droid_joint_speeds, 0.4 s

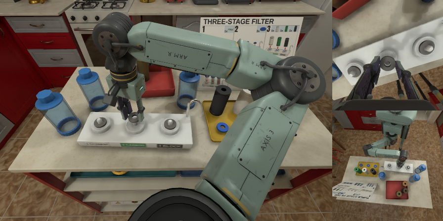R joints 34 105 -67 125 -64 99 -75, 523 190 99, 0 1 -100, -16 -99 -1, 38. Torso joints 605. Base. Head 13 48. Camera 232 17 473, 65 15 -74, 22 -98 0

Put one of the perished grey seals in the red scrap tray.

[-0.05, 0.03, -0.16, -0.53, -0.15, 0.08, -0.11, 0.72, 0.000, 0.000, 0.000, 0.000, 0.00, 0.00]
